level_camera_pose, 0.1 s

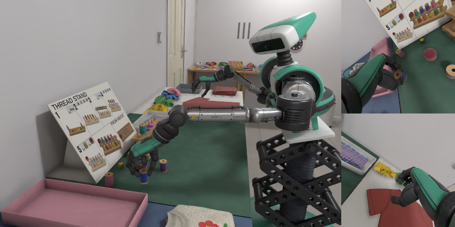R 172 367 1605, -38 92 12, -87 -40 28, 47, tips 14 16 124, 21 78 125, 4 78 125, -13 78 122, -28 80 110. L -81 429 755, -1 100 0, 100 1 -5, 17, tips 15 -30 124, 25 -60 125, 6 -64 125, -10 -42 56, -22 -42 51. Base. Camera 496, 0 30 95, 100 -1 0
R543592651462592512413460528047t500500500i500500500m500500500r500500500l500500500 L480607439499600500600501495017t500500500i500500500m500500500r500500500l500500500 B500500500

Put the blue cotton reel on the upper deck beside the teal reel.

Rr500501500 L480600442499600500600501495002t503476491i497513495m500512495
